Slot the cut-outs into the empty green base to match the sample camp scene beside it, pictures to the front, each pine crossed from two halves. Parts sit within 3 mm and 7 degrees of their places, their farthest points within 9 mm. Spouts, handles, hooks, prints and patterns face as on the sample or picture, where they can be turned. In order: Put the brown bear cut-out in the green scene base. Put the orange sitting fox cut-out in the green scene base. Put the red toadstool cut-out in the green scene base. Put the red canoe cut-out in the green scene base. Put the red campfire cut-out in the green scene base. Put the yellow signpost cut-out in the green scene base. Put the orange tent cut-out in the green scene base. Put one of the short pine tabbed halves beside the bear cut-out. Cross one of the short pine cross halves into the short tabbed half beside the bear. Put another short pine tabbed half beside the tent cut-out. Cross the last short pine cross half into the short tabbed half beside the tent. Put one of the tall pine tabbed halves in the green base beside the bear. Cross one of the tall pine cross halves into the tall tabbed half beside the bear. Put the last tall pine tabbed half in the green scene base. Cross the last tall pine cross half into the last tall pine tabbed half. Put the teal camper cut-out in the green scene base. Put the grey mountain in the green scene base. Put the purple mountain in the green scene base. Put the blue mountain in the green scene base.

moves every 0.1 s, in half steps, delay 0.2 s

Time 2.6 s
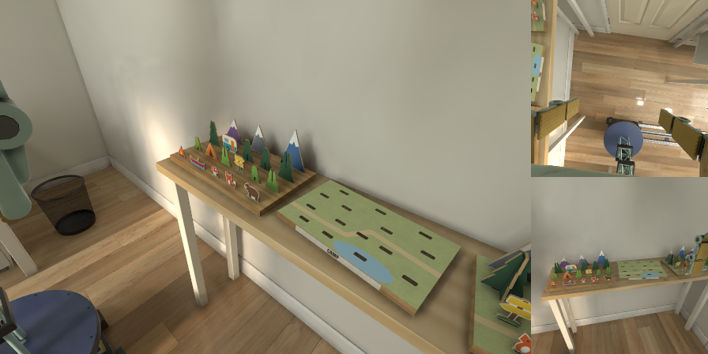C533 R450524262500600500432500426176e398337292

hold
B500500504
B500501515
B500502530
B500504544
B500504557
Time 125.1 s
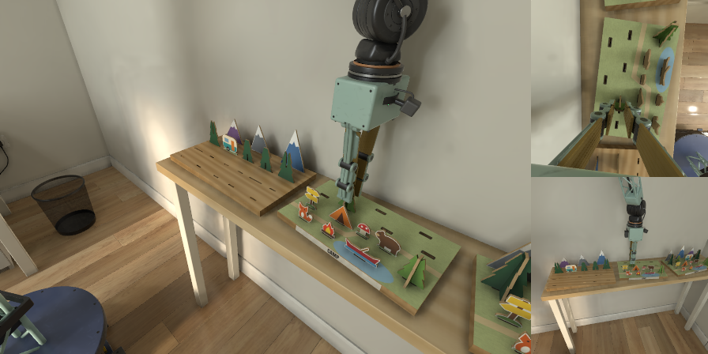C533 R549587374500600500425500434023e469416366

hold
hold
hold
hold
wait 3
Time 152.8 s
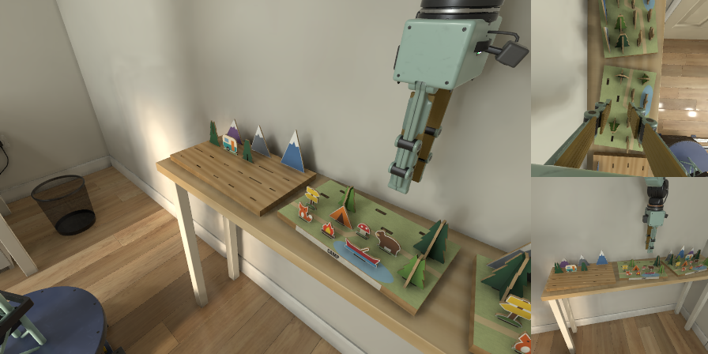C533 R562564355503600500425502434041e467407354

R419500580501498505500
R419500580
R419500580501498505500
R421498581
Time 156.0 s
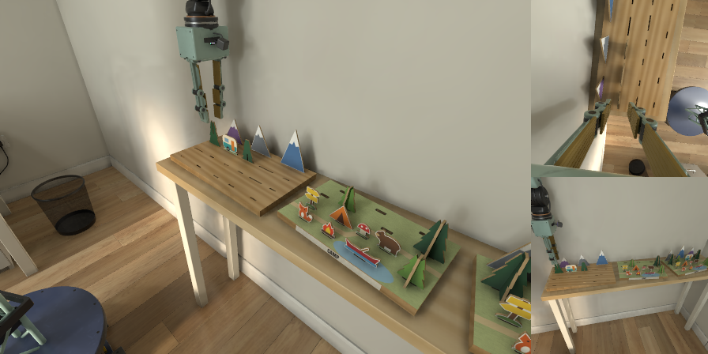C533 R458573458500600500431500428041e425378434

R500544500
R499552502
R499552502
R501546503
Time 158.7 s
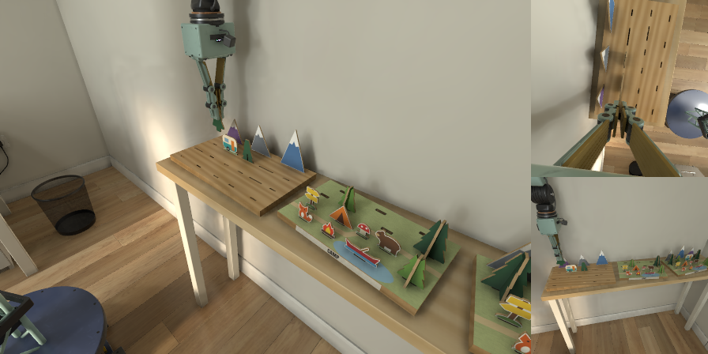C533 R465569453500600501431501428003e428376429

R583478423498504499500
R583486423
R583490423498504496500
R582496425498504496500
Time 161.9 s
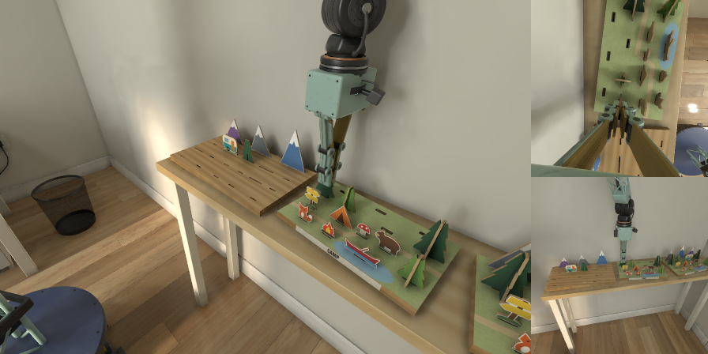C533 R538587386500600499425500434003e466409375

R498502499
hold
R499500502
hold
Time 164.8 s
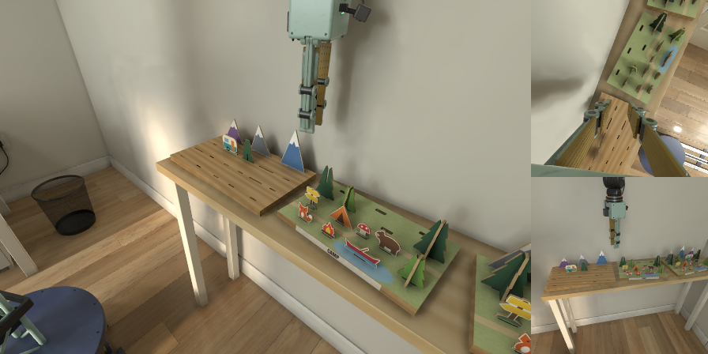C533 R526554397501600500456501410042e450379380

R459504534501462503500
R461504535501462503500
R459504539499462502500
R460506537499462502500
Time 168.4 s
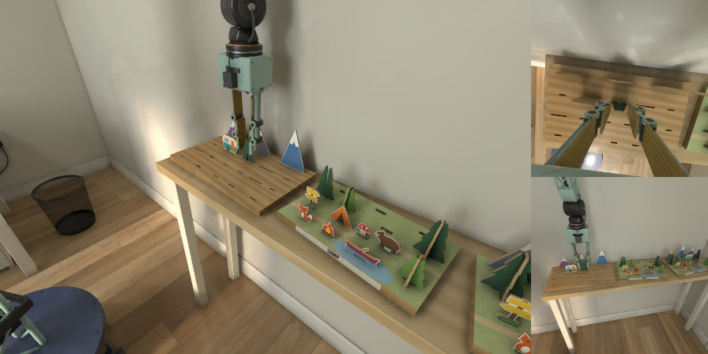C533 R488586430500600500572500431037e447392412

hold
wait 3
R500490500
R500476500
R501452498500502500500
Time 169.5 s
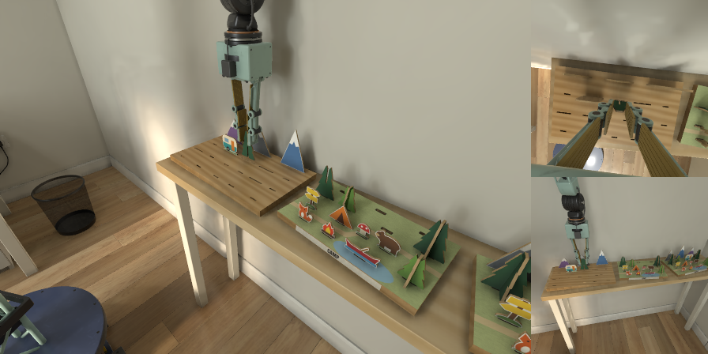C533 R488578430501600500571500430029e444385410

R541460466499538502500
R542470464500538500500
R540476463500538500500
R541478466500538500500
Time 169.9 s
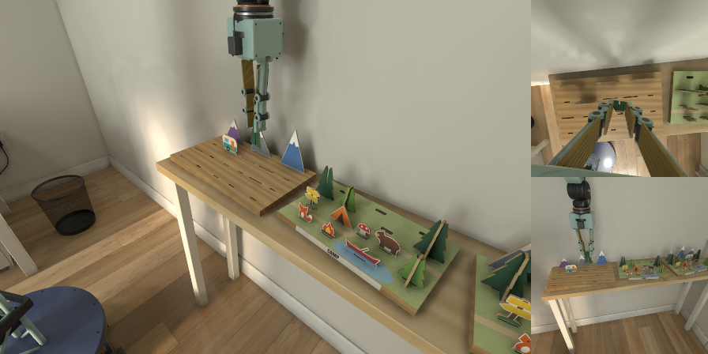C533 R495566424500600500553500415029e443378403

R539480465498536499500
R541482466498536499500
R539484465498538499500
R542484464499538497500
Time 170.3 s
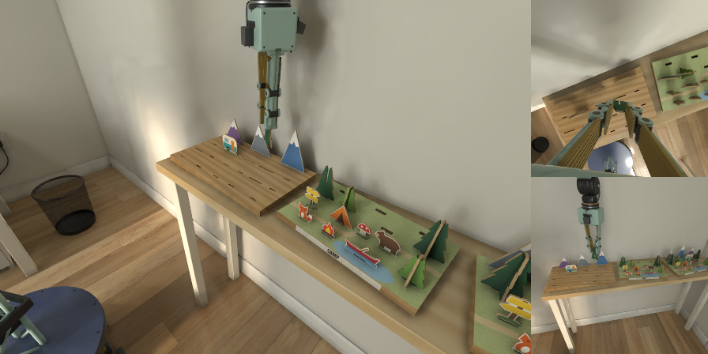C533 R504561416500600501528501404029e445377396

R539484465499538497500
R539486465500538500500
R541486466500538500500
R541486466500536500500
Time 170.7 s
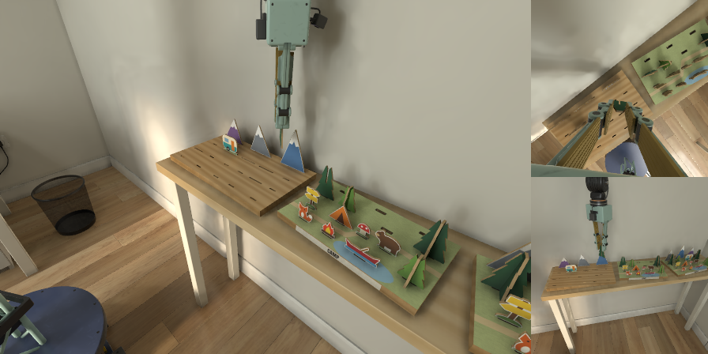C533 R512558409500600500500500400029e447377390

R540486463499536497500
R540488463499538497500
R539488465498538499500
R539486465498538499500
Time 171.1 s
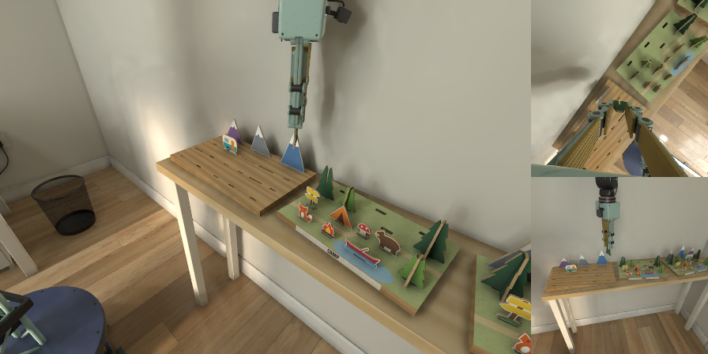C533 R520555402500600501473501404029e449378384

R541488466498536499500
R541492466500536500500
R539498465501538498500
R538510466499536497500
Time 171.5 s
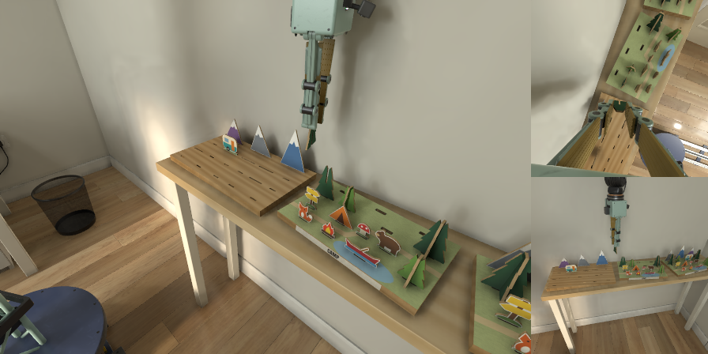C533 R529552394500600500448500415029e451380379

R536520470499532497500
R524532479498522499500
R510536490
R500528500499502497500
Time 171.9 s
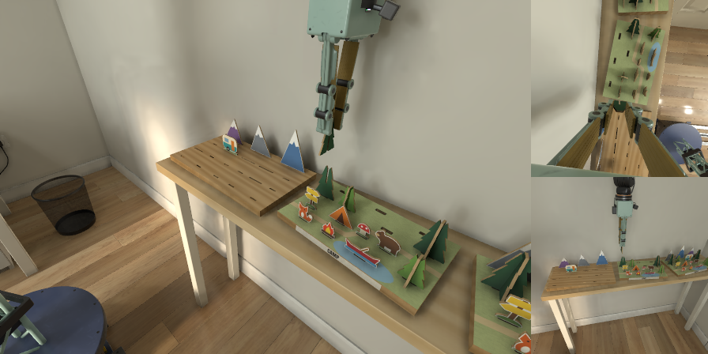C533 R536554387500600500428500431029e455385374

R499516502
R500504500
R500500500
hold
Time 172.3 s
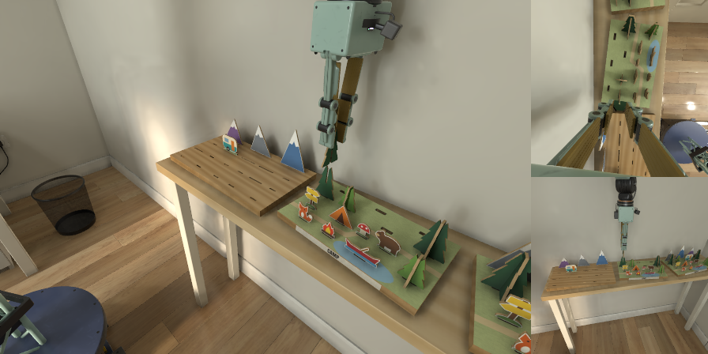C533 R538560386500600500424500434029e457389373

hold
R500508500
R500520500
R502536501
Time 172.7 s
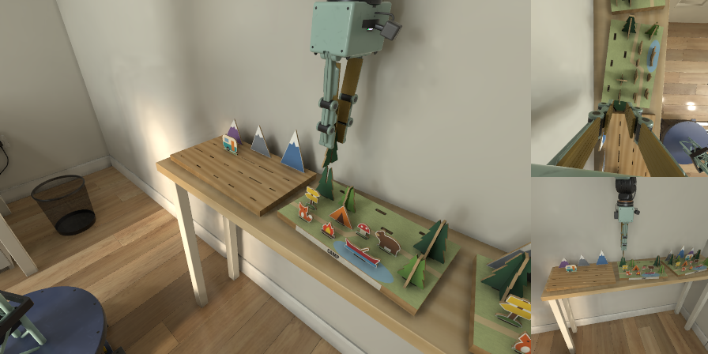C533 R538560386500600500425500434029e457389373

R502546501
R500556500
R500560500
R500560500
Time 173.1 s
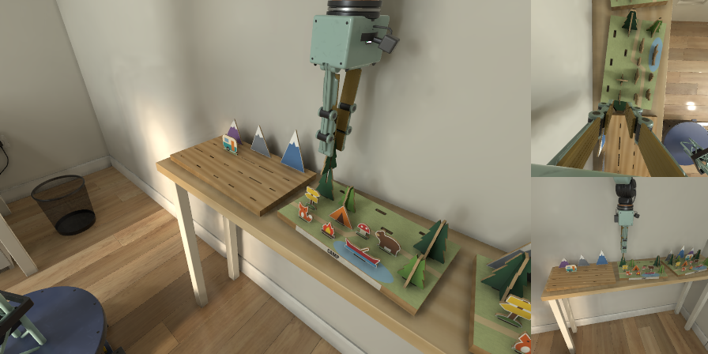C533 R538566386499600500425500434029e460394374

R500558500
R498550499
R500542500
R500528500
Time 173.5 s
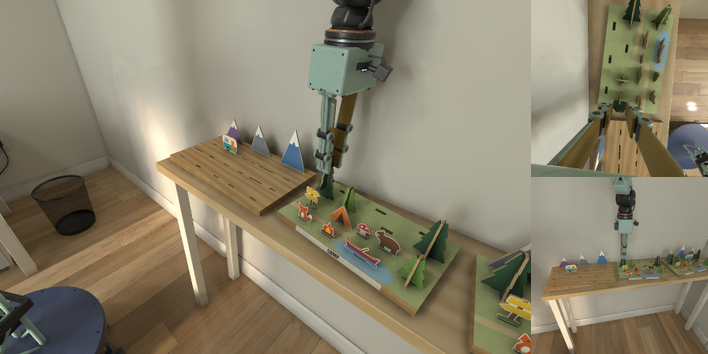C533 R538577386499600500425499434029e463403374

R500518500
R500506500
R500502500
hold
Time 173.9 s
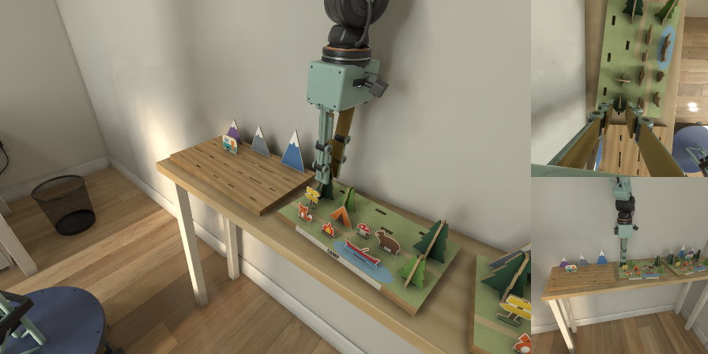C533 R538583386500600500425500434029e465407375

hold
R500500500501500498512
hold
hold
hold
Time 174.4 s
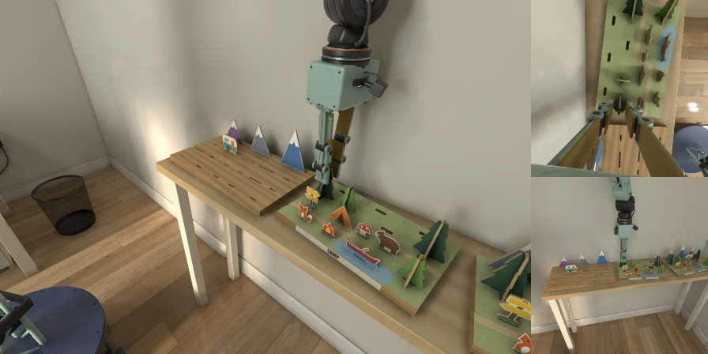C533 R538583386500600500425500434030e465406375

hold
hold
R500490500
R500476500
R497452501
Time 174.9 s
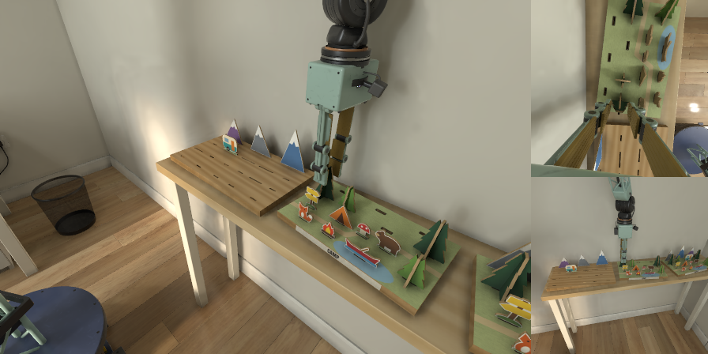C533 R538583386501600500425501434041e465406374

R494436506
R475436523
R453450542499498502500
R433472561
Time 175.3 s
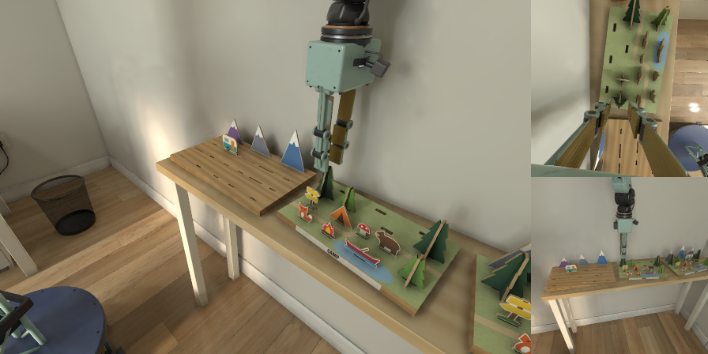C533 R537572387501600501425502434041e462399374

R422484571499498502500
R417496577501496503500
R417498577500496504500
R416500574500496504500
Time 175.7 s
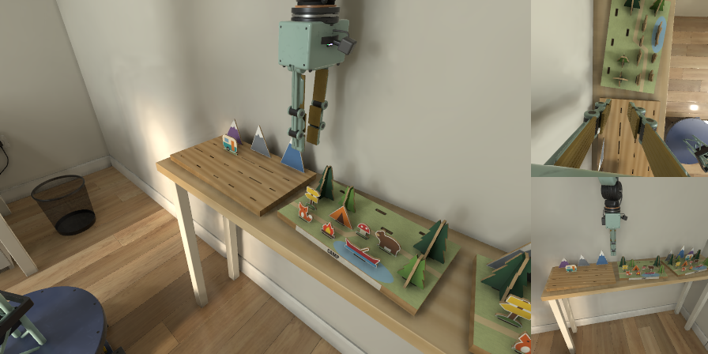C533 R523567400502600500426502433041e455388382

R417502577501496503500
R414502577501496503500
R415500576501494503500
R415500576
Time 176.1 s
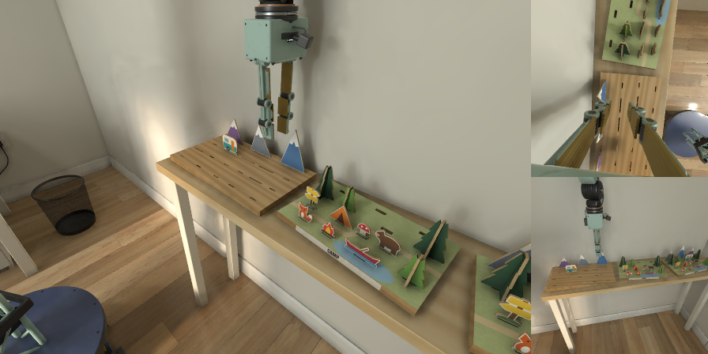C533 R505567416502600500428501431041e448381395

R415502576501496503500
R417510577500496504500
R420518574
R429532563502498504500
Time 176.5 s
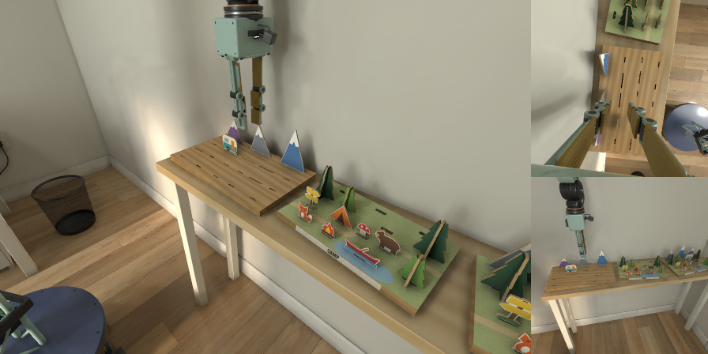C533 R488567431502600500430501429041e440377408

R443546550
R467550529
R488548514
R499532502
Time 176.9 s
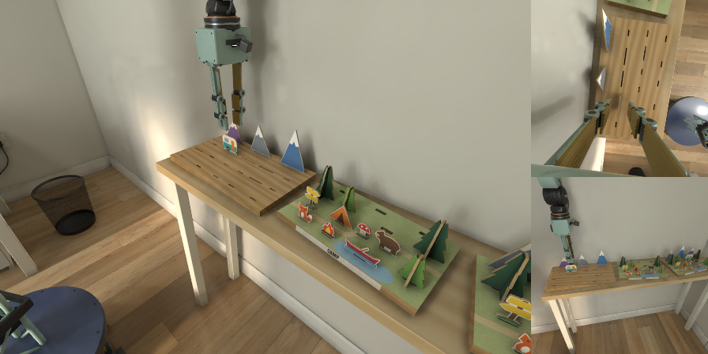C533 R474574444501600499431500428041e435379421

R501518498
hold
hold
hold
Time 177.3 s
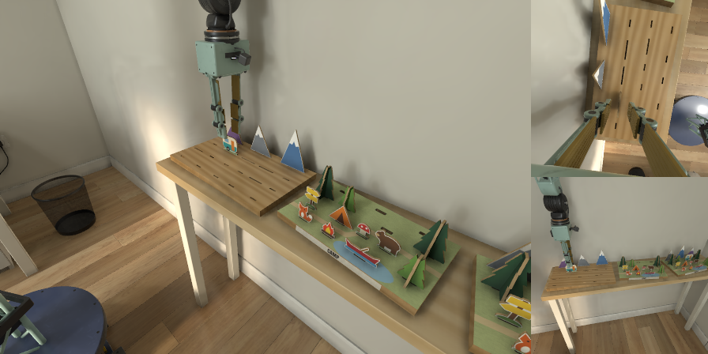C533 R473580444500600500431500428041e437385423

R499512502500500500474
R499526502
R501540503
R501544503
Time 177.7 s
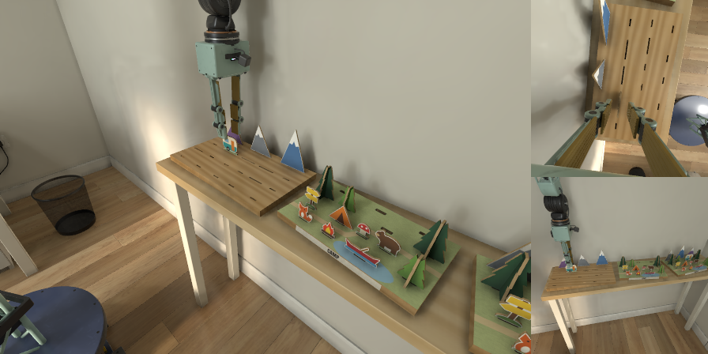C533 R473582444500600500431500428034e438386423

R499538502500498500500
R497526501
R498512499
hold
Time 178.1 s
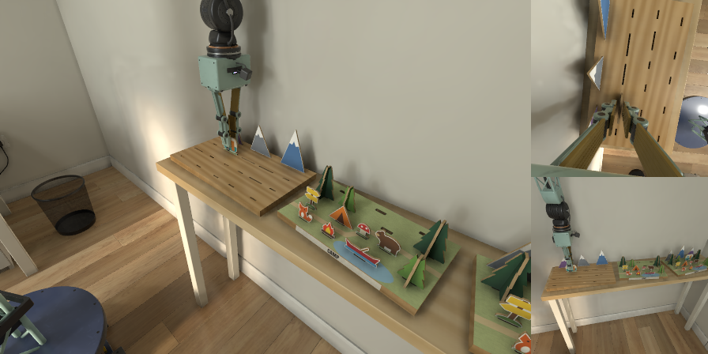C533 R473590445500600500431500427015e441393426

hold
hold
R502500501500500500484
hold
R500500500
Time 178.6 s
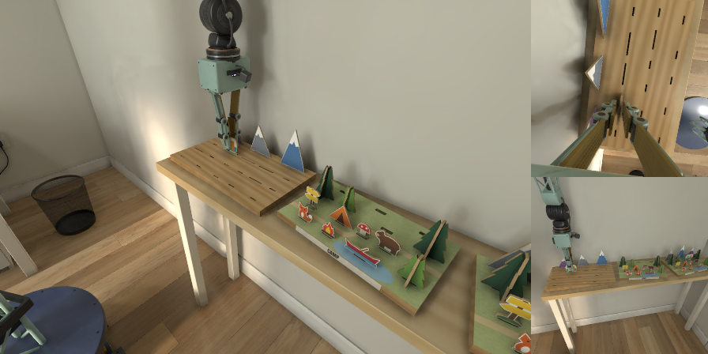C533 R473591445500600500431500427015e441394426

hold
hold
hold
hold
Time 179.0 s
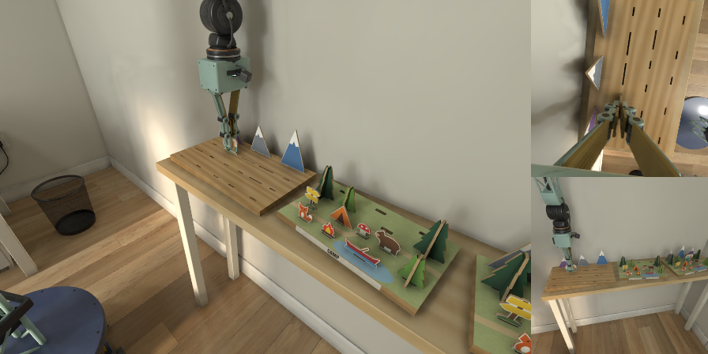C533 R473591445500600500431500427003e441394426

hold
R500490500
R500476500
R504450498
R509434492
R524422475
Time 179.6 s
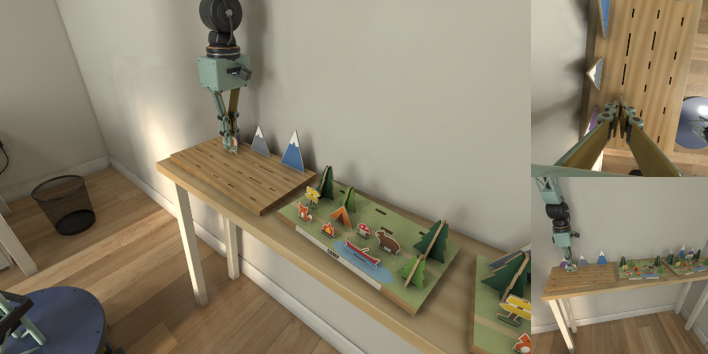C533 R473589445500600500431500427002e440392425

R541422457499502502500
R562434441
R571450433
R575468426499502502500
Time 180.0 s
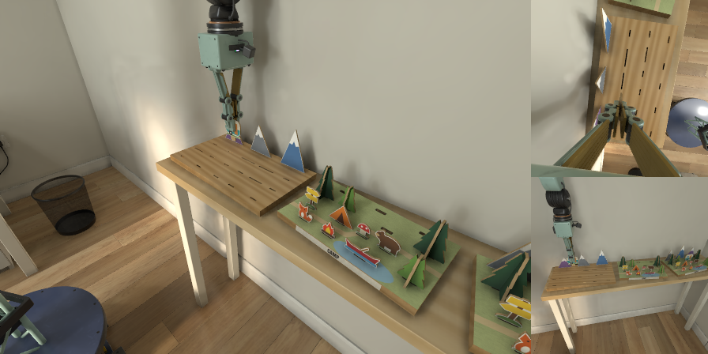C533 R478574440501600500431501428002e437380418

R579476423
R579482423499502497500
R579488423498504496500
R580492421
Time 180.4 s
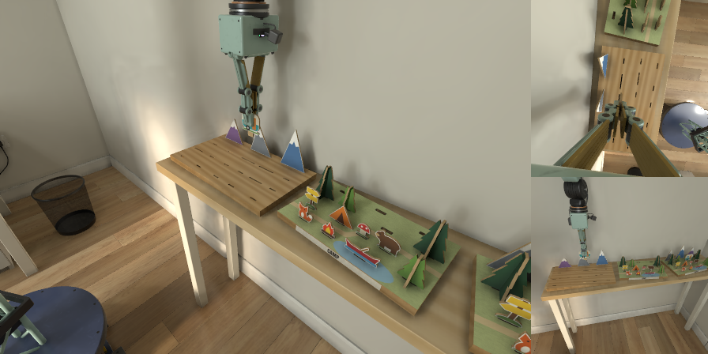C533 R493565425499600501430500428002e442377403

R580496421497504498500
R578500420
R578500420499502497500
R580500421499504497500
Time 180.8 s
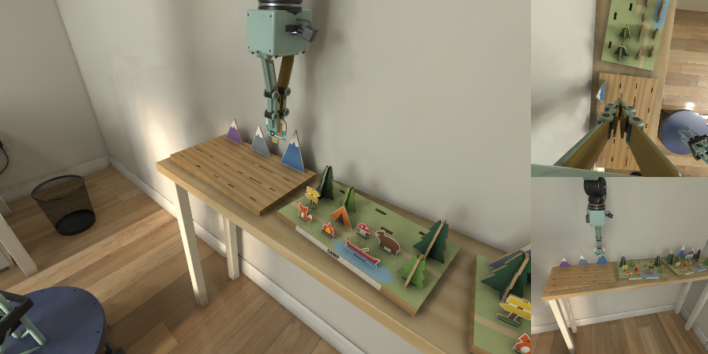C533 R510563409499600501429500430002e448380391

R579500423
R579502423498502496500
R579500423498504496500
R579502423
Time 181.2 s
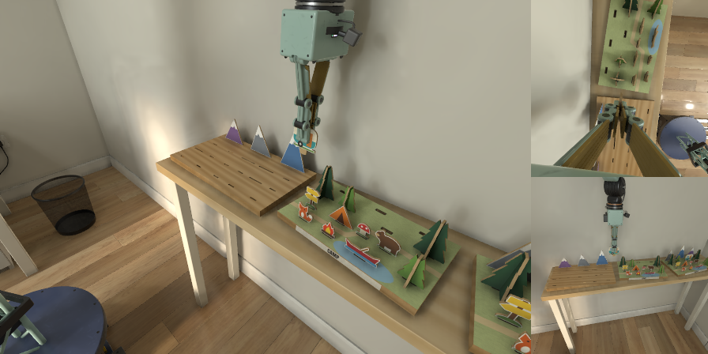C533 R526563393498600501427499432002e455386378

R582504422
R580508421499502495500
R579512423
R578524425500502496500
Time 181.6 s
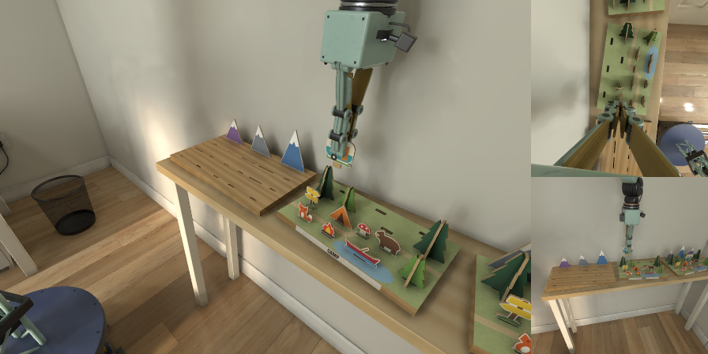C533 R543563377498600500426499433002e461395367

R576536428499502497500
R562554441
R546564457
R525562477
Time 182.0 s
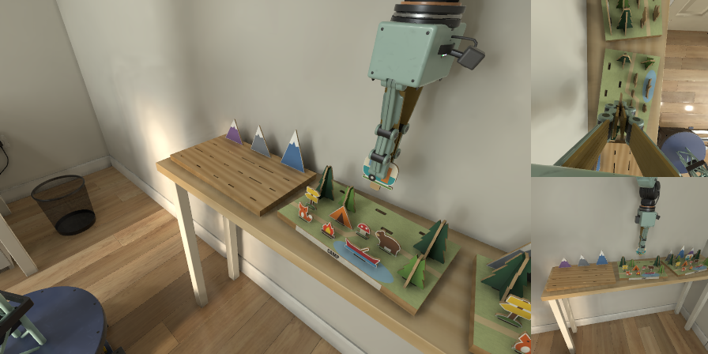C533 R559567361498600501425499434002e468410357

R509550492
R502530501
R501516503
R499506502
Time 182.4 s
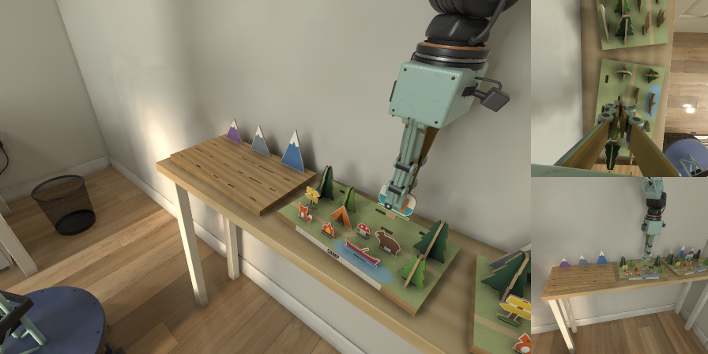C533 R565579355499600501425500434002e472423353

hold
hold
hold
R500512500
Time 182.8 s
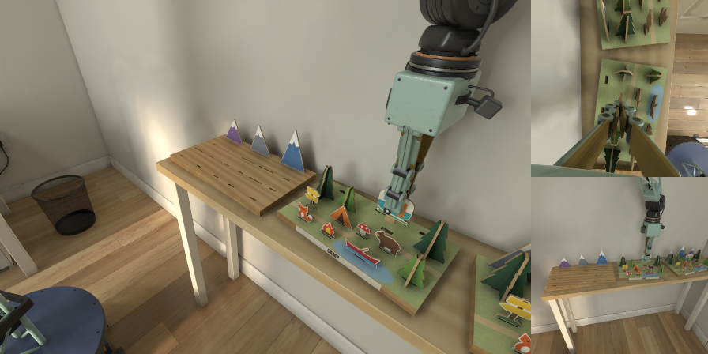C533 R565581355500600500425500434002e472424353

R500524500
R500534500
R500530500
R500526500
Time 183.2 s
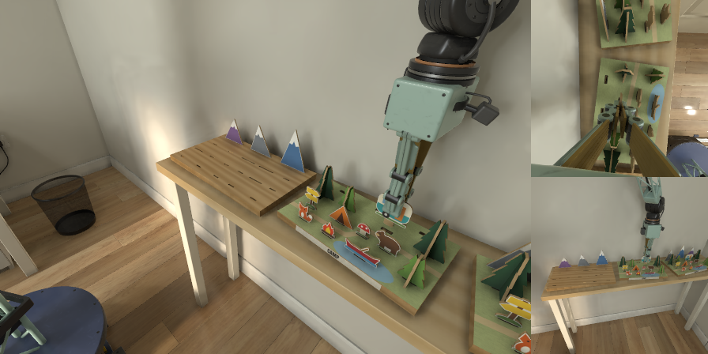C533 R565584355500600500425500434002e472426353

R500522500
R500524500
R500524500
hold
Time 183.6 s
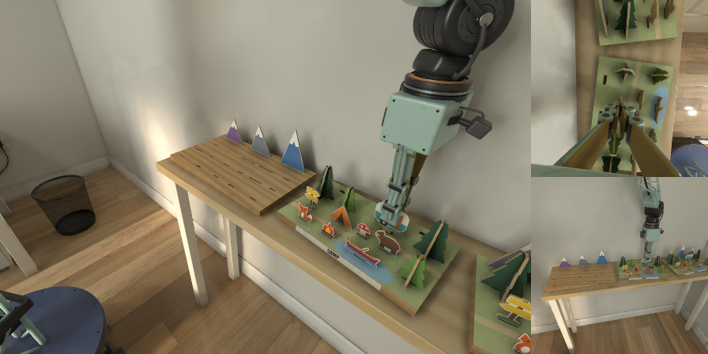C533 R565589355500600500425500434002e473430353

R499502502
hold
hold
R500500500500500500510
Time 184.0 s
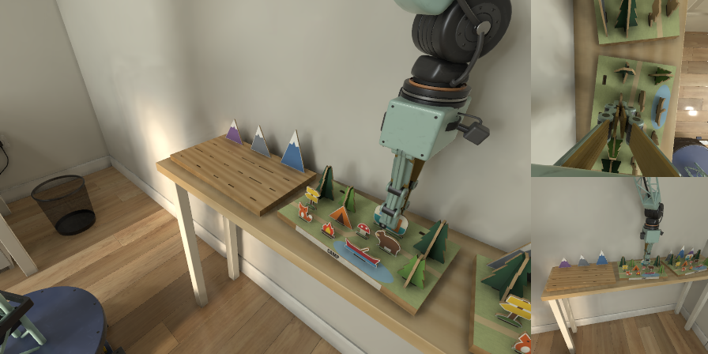C533 R565591355500600500425500434002e474432353

hold
hold
hold
hold
R500500500
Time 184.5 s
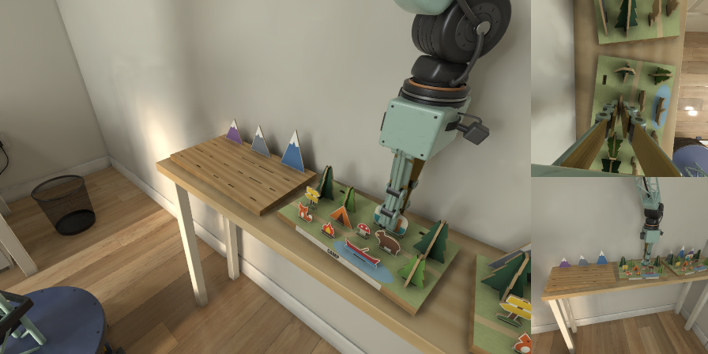C533 R565591355500600500425500434016e474432353

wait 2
R500490500500500500522
R500474500
R500448500
R495430504
R483420522
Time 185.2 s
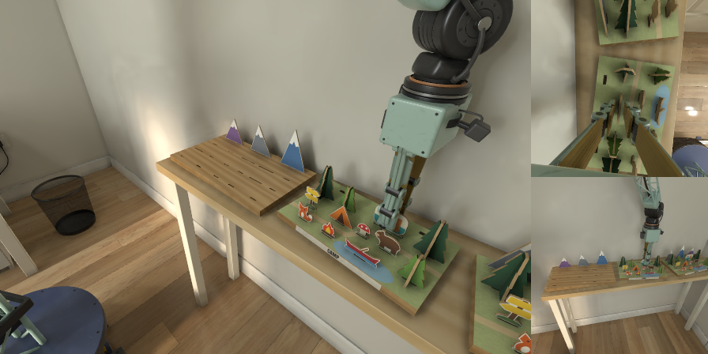C533 R565589355500600500425500434027e473430353

R463424544
R449440565
R436458579499498502500
R430474586
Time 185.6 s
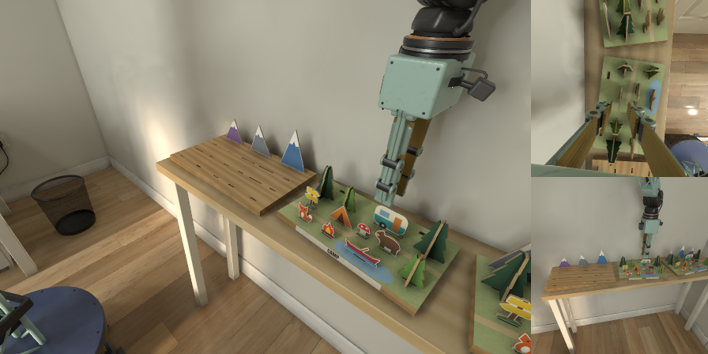C533 R561574359501600500425501434038e469414356

R428480590500498504500
R428486590500496504500
R429492588
R428492590
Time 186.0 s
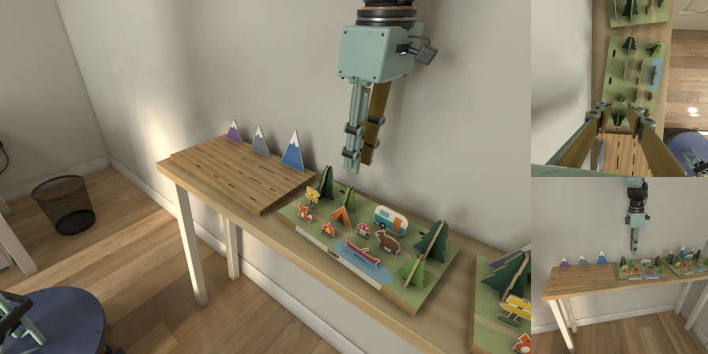C533 R548567376502600500425501433038e463399367

R429490588502496504500
R429490588
R429492588501496503500
R430492589500496504500
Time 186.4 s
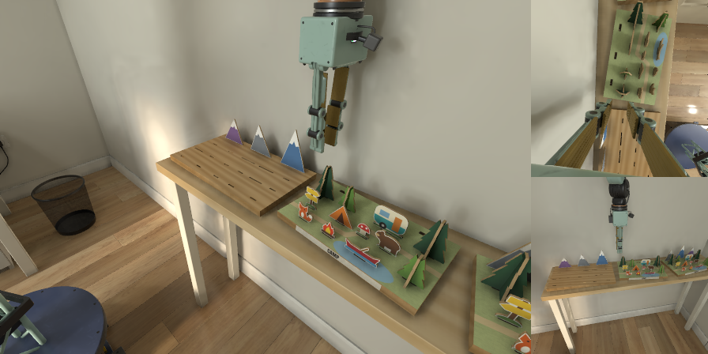C533 R533565395502600500427501432038e456390380

R428492590500496504500
R429490588502496504500
R426492589
R429494588
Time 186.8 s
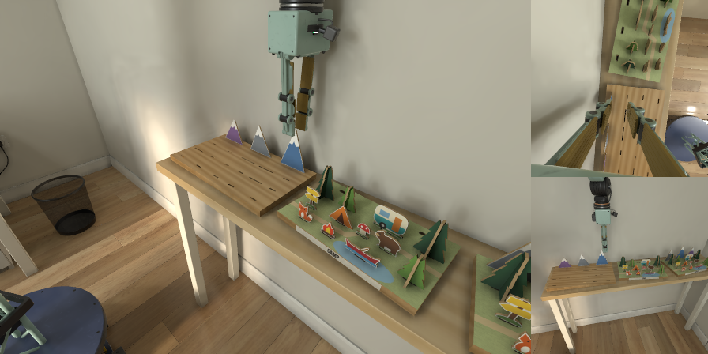C533 R518563413502600499429500430038e450383393

R431498587501498503500
R438512580
R448528567501498503500
R466542538
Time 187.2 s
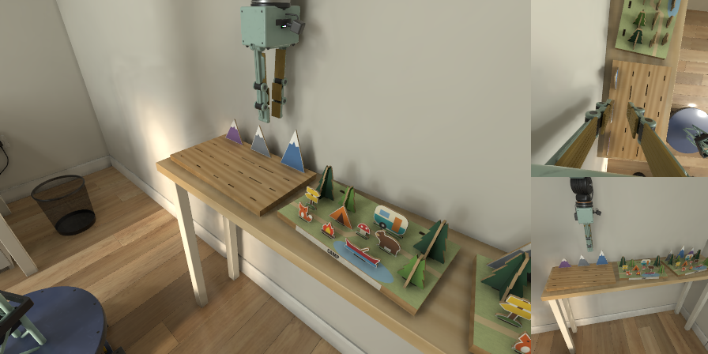C533 R503562431502600500430501429038e442378406

R486542517
R498532503
R500518500
R500508500
